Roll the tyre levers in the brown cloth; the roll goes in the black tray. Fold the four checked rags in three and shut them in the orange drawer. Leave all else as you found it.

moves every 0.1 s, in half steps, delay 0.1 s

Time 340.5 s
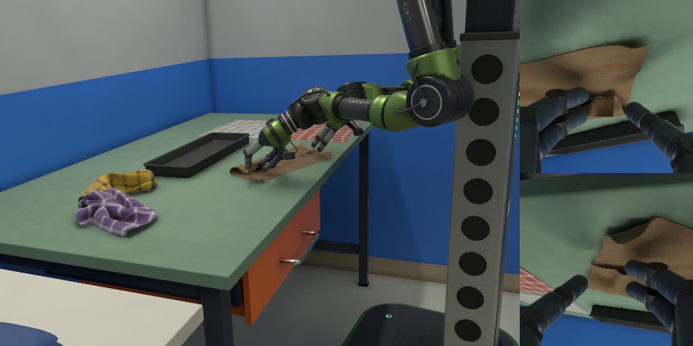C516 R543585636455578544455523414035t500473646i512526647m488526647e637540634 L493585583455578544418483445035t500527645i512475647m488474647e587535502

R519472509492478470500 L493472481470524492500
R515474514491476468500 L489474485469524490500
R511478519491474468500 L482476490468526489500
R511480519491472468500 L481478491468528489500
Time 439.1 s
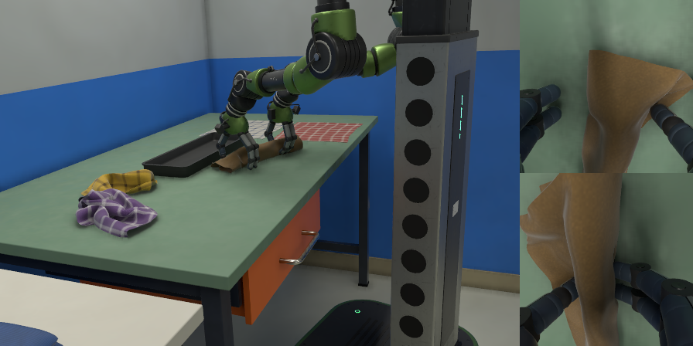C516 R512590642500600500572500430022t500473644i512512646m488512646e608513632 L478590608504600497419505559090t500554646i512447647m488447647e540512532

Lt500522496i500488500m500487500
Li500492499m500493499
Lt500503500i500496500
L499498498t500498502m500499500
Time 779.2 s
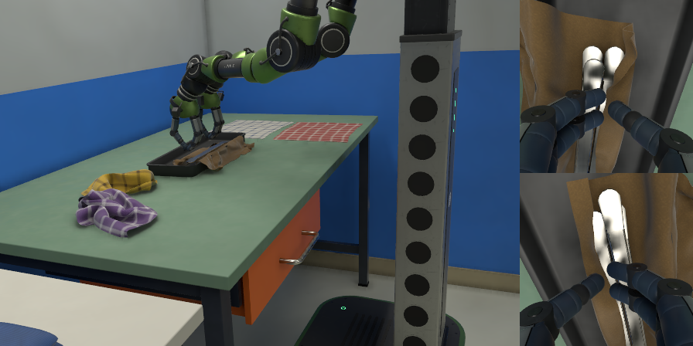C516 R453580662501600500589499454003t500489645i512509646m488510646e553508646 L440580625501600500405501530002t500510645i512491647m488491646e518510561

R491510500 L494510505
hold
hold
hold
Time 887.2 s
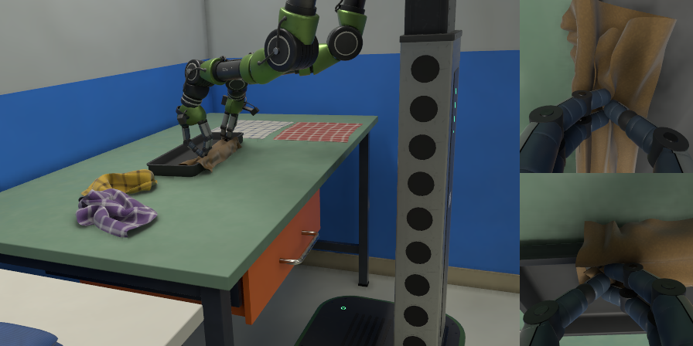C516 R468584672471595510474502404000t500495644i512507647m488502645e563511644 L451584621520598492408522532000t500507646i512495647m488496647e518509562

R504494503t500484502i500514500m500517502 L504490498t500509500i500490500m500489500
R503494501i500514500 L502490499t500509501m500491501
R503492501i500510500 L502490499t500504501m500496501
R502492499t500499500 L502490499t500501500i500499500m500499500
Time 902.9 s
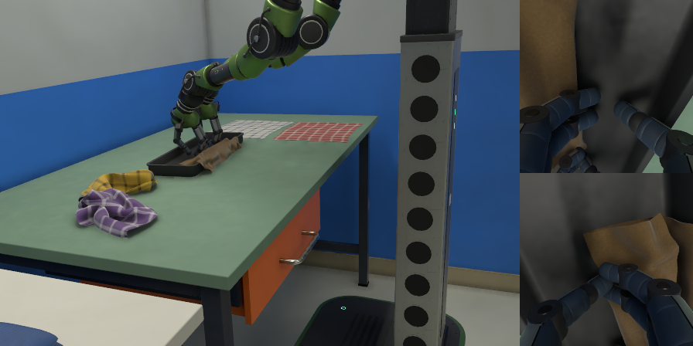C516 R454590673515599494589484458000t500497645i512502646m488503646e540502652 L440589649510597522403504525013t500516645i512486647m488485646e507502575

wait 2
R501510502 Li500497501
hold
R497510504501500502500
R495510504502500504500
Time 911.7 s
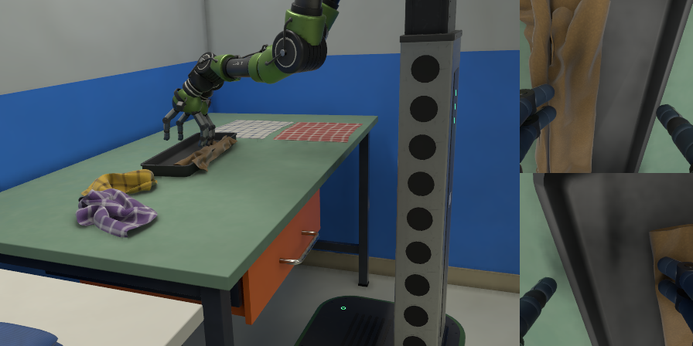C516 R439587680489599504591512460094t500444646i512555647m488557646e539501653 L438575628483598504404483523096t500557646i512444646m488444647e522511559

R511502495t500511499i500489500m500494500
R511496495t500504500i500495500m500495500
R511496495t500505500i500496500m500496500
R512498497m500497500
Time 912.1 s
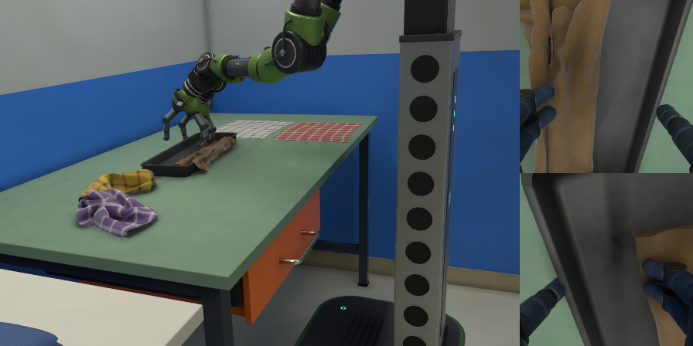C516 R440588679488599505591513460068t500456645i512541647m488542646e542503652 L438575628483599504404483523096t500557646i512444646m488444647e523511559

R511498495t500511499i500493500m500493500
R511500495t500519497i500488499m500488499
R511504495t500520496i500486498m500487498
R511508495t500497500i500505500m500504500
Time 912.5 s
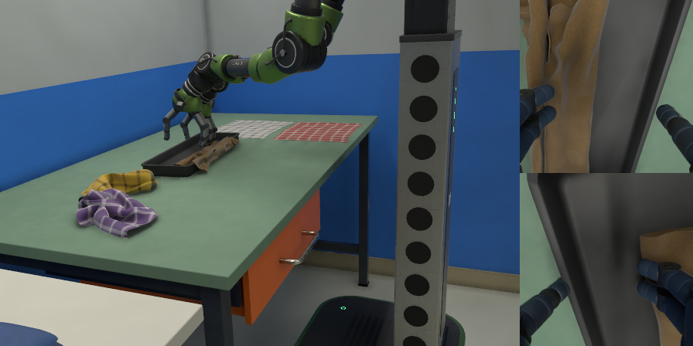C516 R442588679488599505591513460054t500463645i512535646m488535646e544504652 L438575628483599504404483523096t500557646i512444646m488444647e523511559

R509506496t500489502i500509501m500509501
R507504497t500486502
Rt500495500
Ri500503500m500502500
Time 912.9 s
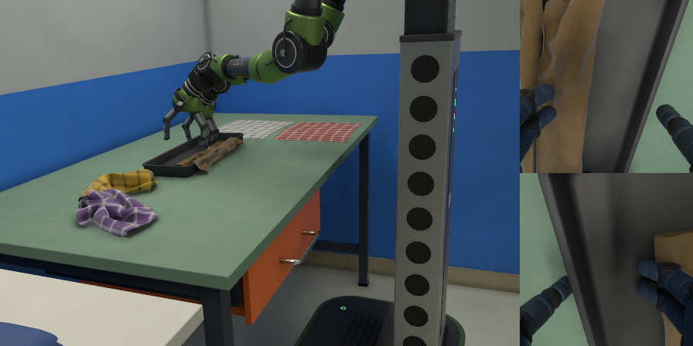C516 R443589678488599505591513460061t500459646i512537647m488537646e545504651 L438575628483598504404483523096t500557646i512444646m488444647e523511559

Rt500502500m500502500
Ri500503500
Rm500502500
Ri500503500
Rm500502500
hold
R500496500m500502501
R496492502
R493482503i500502501
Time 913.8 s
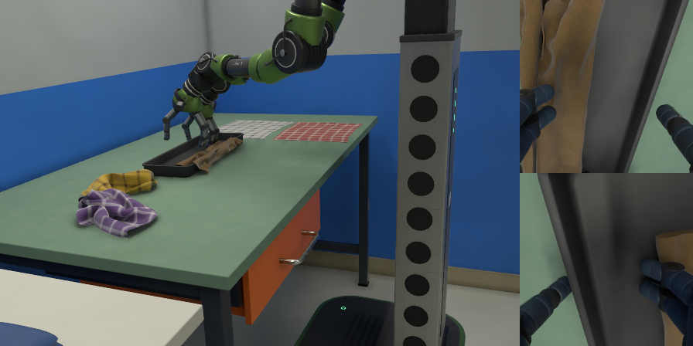C516 R443589678488599505591513460062t500460645i512540646m488539647e545504652 L438575628483599504404483523096t500557646i512444646m488444647e523511559

R491472504i500499500
R492466502m500499500
R496464500
R499462498
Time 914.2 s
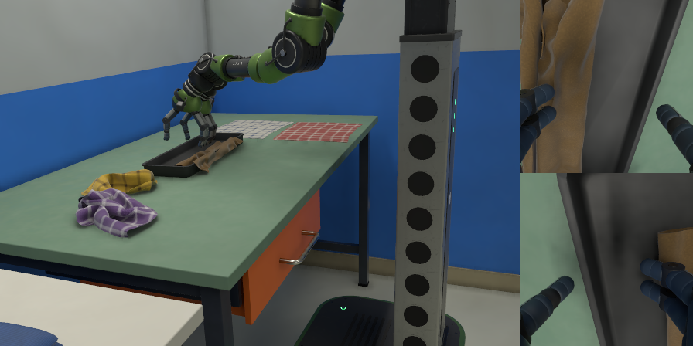C516 R441584679488599505591513460063t500460645i512540646m488540647e545504652 L438575628483599504404483523096t500557646i512444646m488444647e523511559

R499464498
R499468498
R499474498
hold
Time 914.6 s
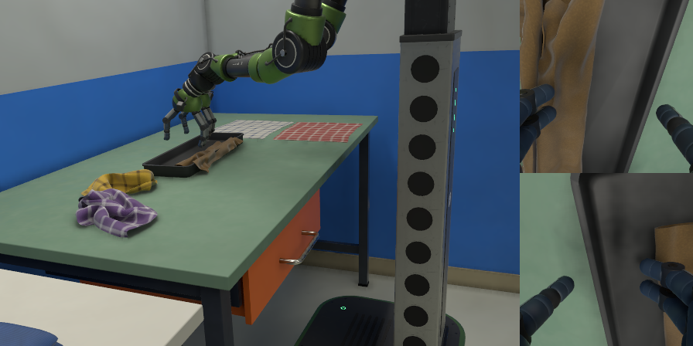C516 R441580679488599505591513460062t500460645i512540646m488540647e546505651 L438575628483599504404483523096t500557646i512444646m488444647e523511559

hold
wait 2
R505496496t500491500i500508500m500508499 L503500501
R509494491499500498500t500483500i500516500m500516499 L504502503499502498500
R516492482498500496500i500515500 L506504504499506494500
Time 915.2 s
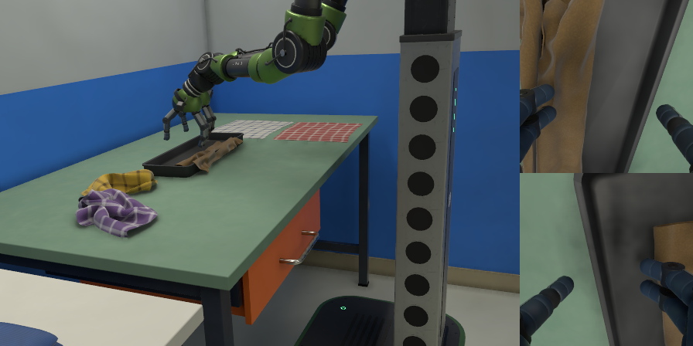C516 R441578678488599505591513460066t500458646i512541646m488541647e546505651 L438575628483599504404483523096t500557646i512444646m488444647e523511559

R522490476m500509500 L510508506498510492500
R528492471498498496500 L510510506498510492500
R532496469498498496500 L510510506498510492500
R537502470497498495500 L507510506498508492500
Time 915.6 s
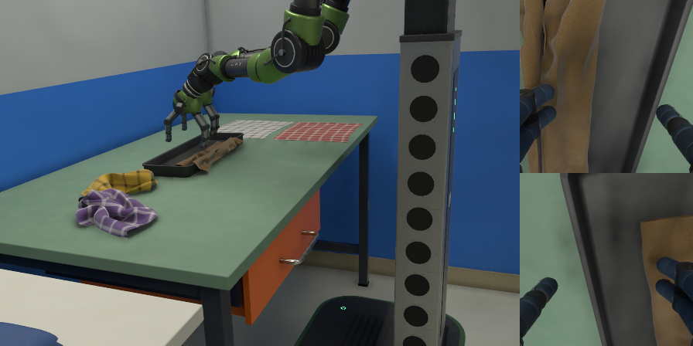C516 R444577675490599505591511461095t500443646i512555647m488556647e551507649 L439577630488599504405487527096t500557646i512444646m488444647e521510560

R538506473497500495500 L506512504
R537508476 L506512504497502495500
R535510477498500496500 L506512504497502495500
R528508480 L505508502
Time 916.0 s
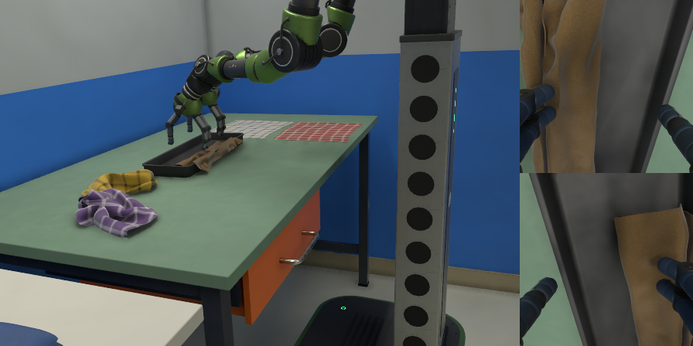C516 R450578671492600503592509461095t500443646i512556647m488556647e554508648 L440578630491600503405490530096t500557646i512444646m488444647e520510561

R522504485 L504506500
R514502491499500498500
hold
hold
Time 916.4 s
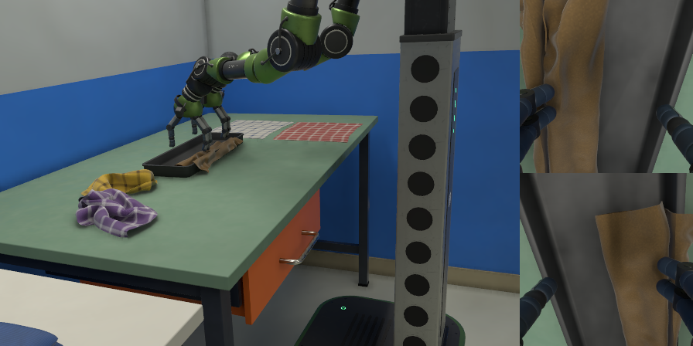C516 R453579668493600503592507461095t500443646i512556647m488556647e558509647 L440580631493600502405493531096t500557646i512444646m488444647e520510562

hold
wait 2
R502500499 L502500499
R500504500 L502504499
R500506500 L502508499
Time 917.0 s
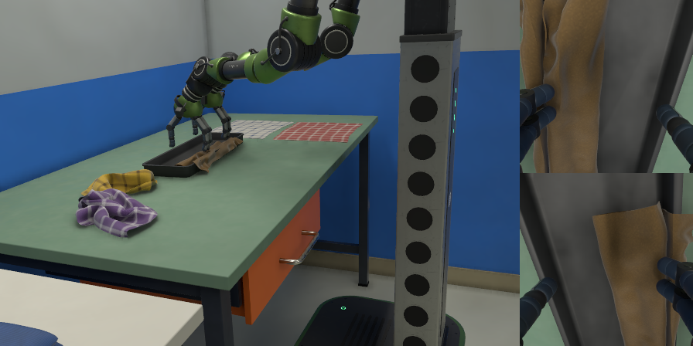C516 R454579668494600503592507461095t500443646i512556647m488556647e558509647 L440580631493600502405492531096t500557646i512444646m488444647e520510562

R500508500 L502508499
R502508499 L502508499
R502508499 L502508499
R502508499 L500508500
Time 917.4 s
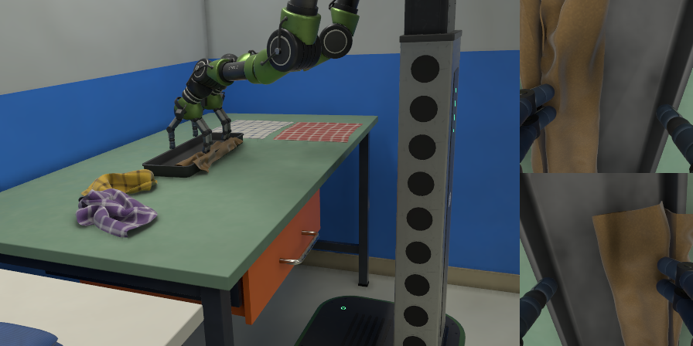C516 R454581668494600503592507461095t500443646i512556647m488556647e557509647 L440581631493600502405493531096t500557646i512444646m488444647e520510562

R502508499 L500508500
R502508499 L500508500
R500508500 L502508499
R500508500 L502508499
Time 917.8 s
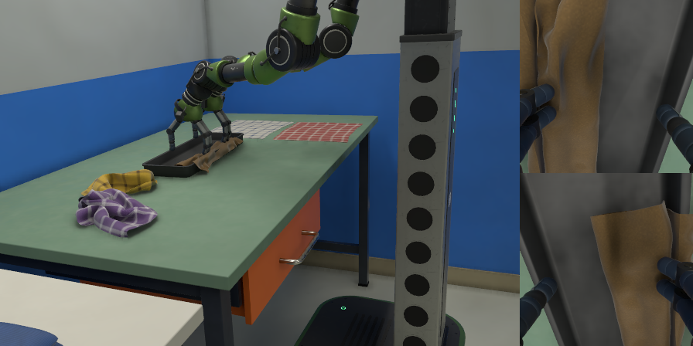C516 R454582668494600503592507461095t500443646i512556647m488556647e557509647 L440583631493600502405493531096t500557646i512444646m488444647e519509563

R500508500 L502508499
R502508499 L502508499
R502508499 L501508497
R502496499 L502498499i500501501
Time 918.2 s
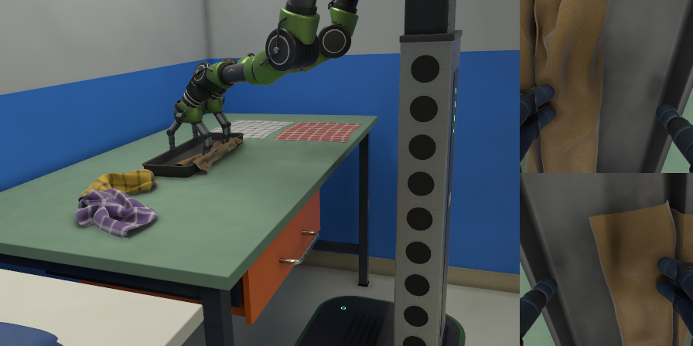C516 R454584668494600503592507461095t500443646i512556647m488556647e556509647 L440584631493600502405493531097t500557646i512443646m488443647e519509563

L504498498500500500500
Lm500501500
hold
L501498497
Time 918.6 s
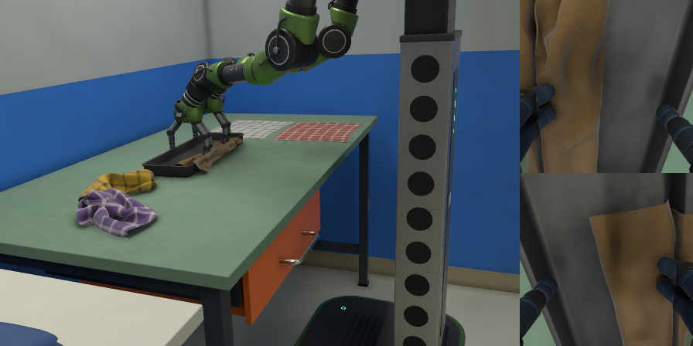C516 R453584668494600503592507461095t500443646i512556647m488556647e556509647 L440584631494600502405493531096t500557646i512444647m488444647e519509563

hold
R502500499
R502502499
R500504500
R500504500 Li500501500
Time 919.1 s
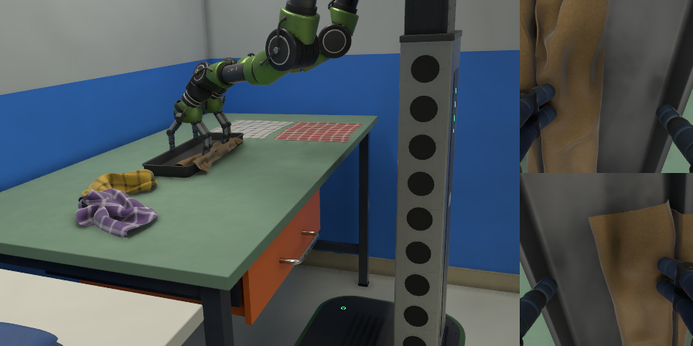C516 R453584668494600503592507461095t500443646i512556647m488556647e556509647 L440584631493600502405493531096t500557646i512444647m488445647e519509563

R502506499
R502506499 Li500501499
R502508499
R502498499 Li500499500
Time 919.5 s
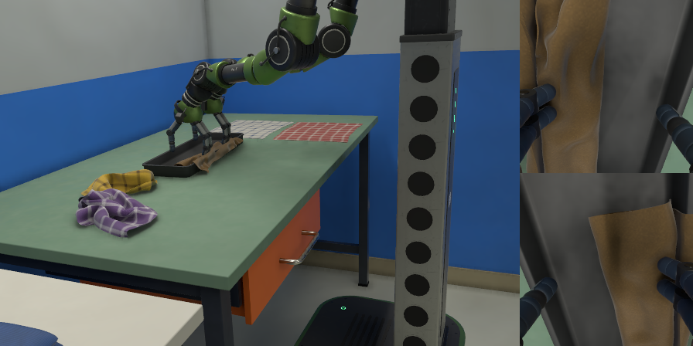C516 R453584668494600502592506461095t500443646i512556646m488556646e556509647 L440584631493600502405493531096t500557646i512445647m488445647e519509563

hold
hold
hold
hold
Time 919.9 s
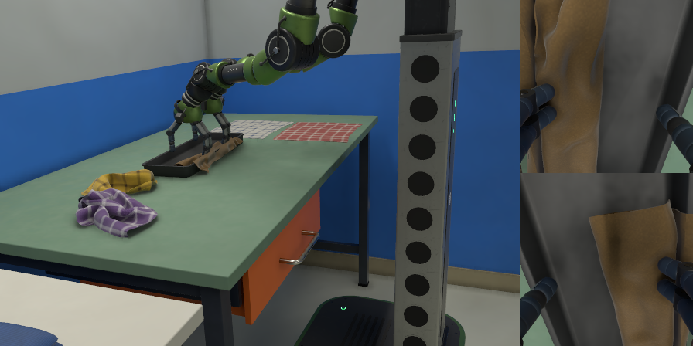C516 R453584668494600503592506461095t500443646i512556646m488556647e556509647 L440584631493600502405493531096t500557646i512444647m488445647e519509563

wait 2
R502494499 L502492499
R502486499 L502484499
R502474499 L502474499
R502466499 L502468499
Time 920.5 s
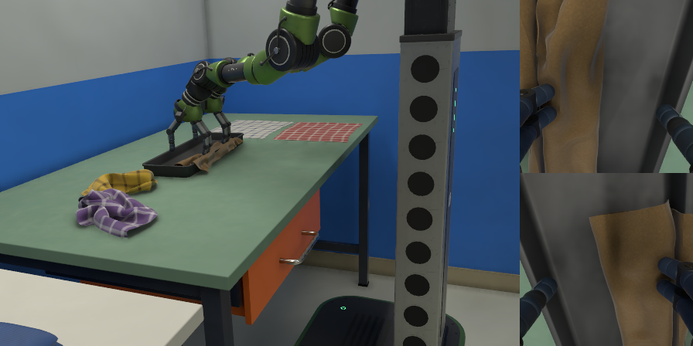C516 R453583668494600503592507461095t500443646i512556646m488556647e556509647 L440583631493600502405493531096t500557646i512444647m488445647e519509563

R502466499 L502468499
R502474499 L502472499
R502484499
hold
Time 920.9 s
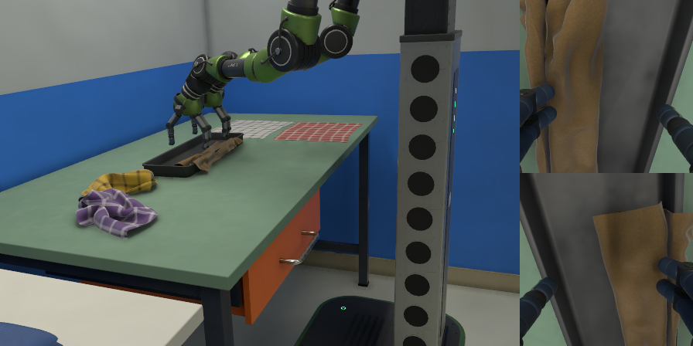C516 R453578668494600503592507461095t500443646i512556646m488556647e558509647 L440578631493600503405493531096t500557646i512444647m488445647e520510562

hold
hold
R505498497501500502500t500504500i500495500m500496500 L503496496501500502500t500496500i500504500m500504500
R511496495502500504500t500512500i500488500m500488500 L507496492502500504500t500488500i500512500m500512500
R520494491503500507500t500512500i500487500m500488500 L517494485503500505500t500488500i500512500m500512500
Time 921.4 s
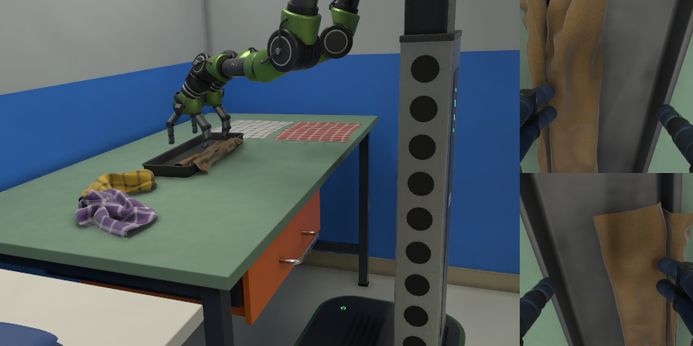C516 R453578668494600503592507461094t500444645i512555646m488555647e558509647 L440577631493600502405493531095t500557646i512444647m488445647e520510562

R530492488504500509500t500512500i500488500m500488500 L526492479502500510500t500489500i500512500m500512500
R539490484506500513500t500512500i500488500m500488500 L533492471503500512500t500488500i500512500m500512500
R545488483507500514500t500512500i500488500m500488500 L537490467505500515500t500488500i500512500m500512500
R549488481506500517500t500502500i500498500m500498500 L538490464505500515500t500496500i500502500m500502500
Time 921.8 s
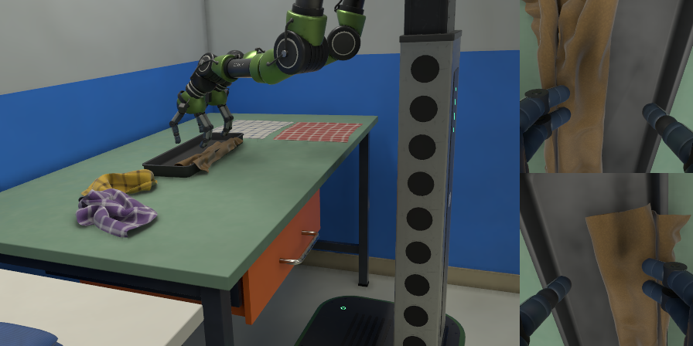C516 R457577667489599505591512461063t500459646i512540646m488540647e564511646 L443576628489599504406488531065t500542646i512459647m488460647e525511557

R549490481506500517500t500509498i500493499m500493499 L540490463506500517500t500495499i500504499m500504499
R547496482507500519500t500501500i500499500m500499500 L538494464506500517500t500496500i500504500m500504500
R543500484509500518500t500509498i500493499m500493499 L537500465506500517500t500495500i500505500m500505500
R539506484509500518500t500501501i500498501m500497501 L534506469506500517500t500498500i500501500m500501500
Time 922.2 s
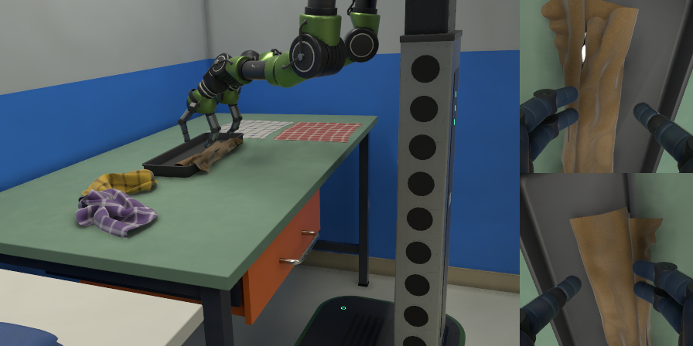C516 R465575664480598508590522462047t500468645i512532646m488533646e577513644 L449575622480598507407478530050t500534645i512466646m488467646e533513548

R535510486508500516500t500506499i500495499m500495499 L531510472506502517500t500492498i500506499m500506499
R532512487508502516500t500498501i500500501m500500501 L530512475505502520500t500497500i500502500m500502500
R532514487508500516500m500501500 L528514476507500519500t500494499i500505499m500505499
R532516489509500518500 L530516475507500519500t500504501i500499501m500498501
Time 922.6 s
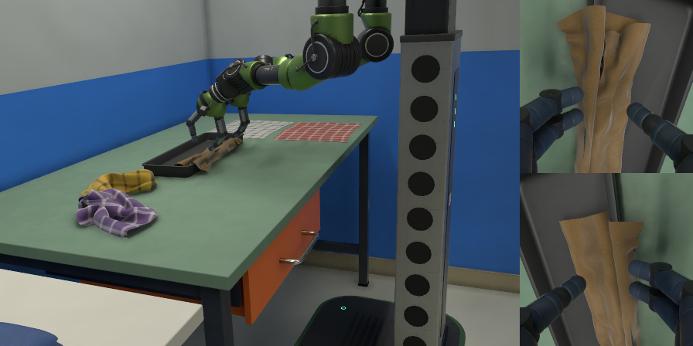C516 R470577662470595513587532462040t500472645i512529646m488529646e587513643 L454576618470595510410469530039t500527645i512471646m488472646e540513540

R532516489507500519500 L528516476506500517500
R530516488506500517500 L527514476506500517500
R525512488505500515500 L524512480505500515500m500499500
R518510491505500511500 L518510483503500512500
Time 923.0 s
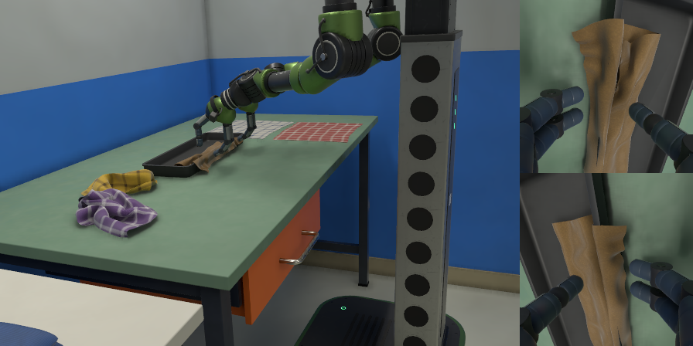C516 R475579660461591517583542464044t500469645i512530647m488530647e594513643 L458579614461591513414459528043t500531645i512470647m488470647e544513534

R513506494503498507500 L513506490502500508500
R507502497 L508504494
L505502496501500502500
hold
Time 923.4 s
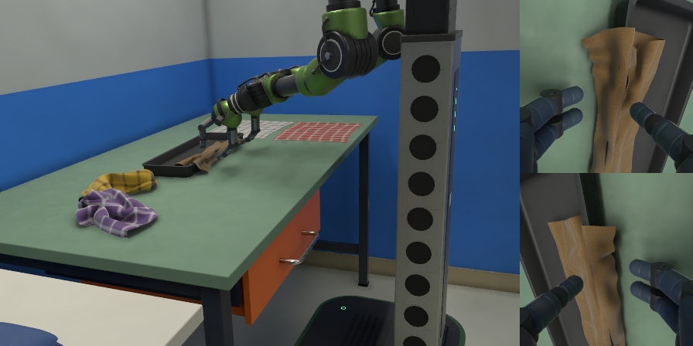C516 R477581659457588518581547465044t500469645i512530647m488530647e597512643 L460580612456589514416453528044t500531645i512470647m488470647e546512531

hold
hold
R502502499501500502500 L503500501501500502500
R502504499502500504500 L504502503502500504500
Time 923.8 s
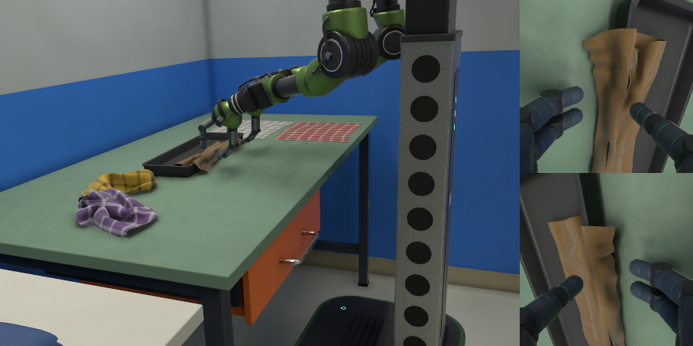C516 R477581659456588518581547465044t500469645i512530647m488530647e598512643 L461580612456588515416453528044t500531645i512470647m488470647e546512531

R504508498503500505500 L505508506503500505500
R504512498503500507500 L506512508502502508500
R505516497504500509500 L507516510502502510500
R505518497505500511500 L507518510503502512500
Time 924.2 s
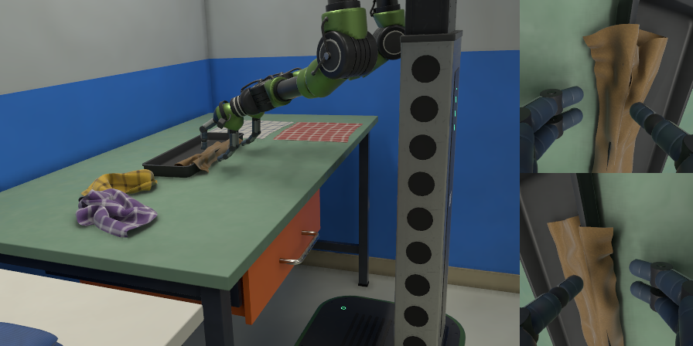C516 R477582659454587520580550466044t500469645i512530647m488530647e598512644 L461582613453587516418450528044t500531645i512470647m488470647e546512531

R504518498505500511500 L506518508505502511500
R503518496504498509500 L507518506504502509500
R501514497502498508500 L505514502503502507500
R501510497 L503510501
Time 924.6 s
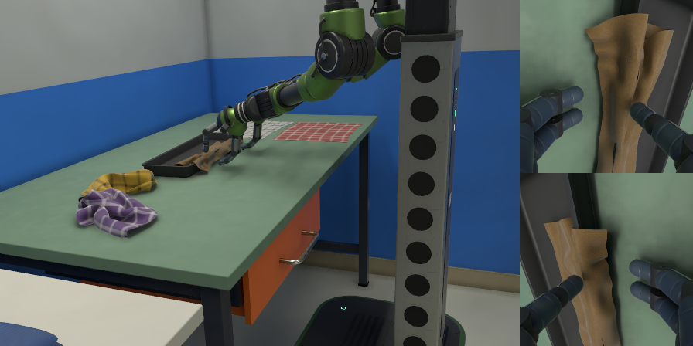C516 R478585659449583522577555468044t500469645i512530647m488530647e598512644 L462585614448584518421445527044t500531645i512470647m488470647e544512531

R502506499502500504500 L502506499
L502502499501500502500
hold
hold
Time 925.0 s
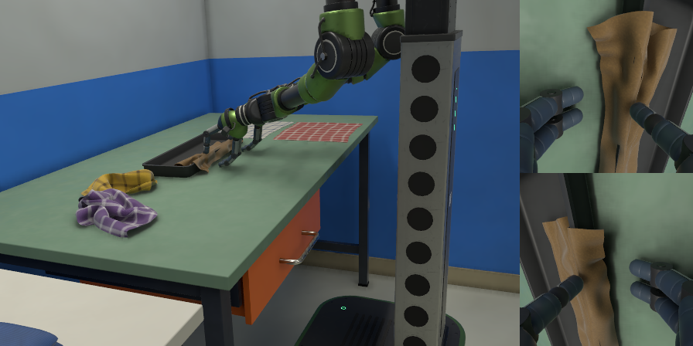C516 R478586659447582522576557468044t500469645i512530647m488530647e598512644 L462586614447583519422444527044t500531645i512470647m488470647e544512532

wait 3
R500500500 L500500500
R500502500
hold
R500502500 L502498499
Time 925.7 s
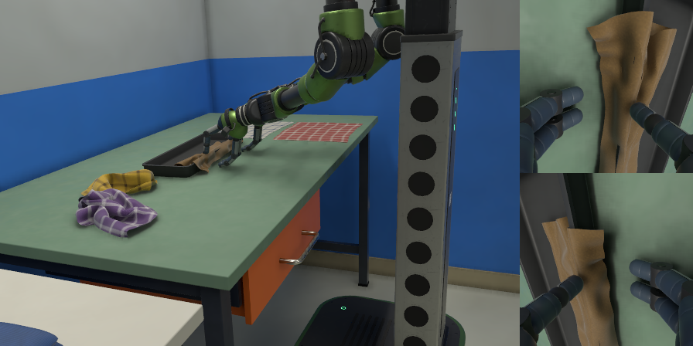C516 R477587659447582522576557468044t500469645i512530647m488530647e597512644 L462586614447582519422443527044t500531645i512470647m488470647e544512532

hold
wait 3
R500500500 L500500500
R498500501 L498500501
R496500502 L495498503
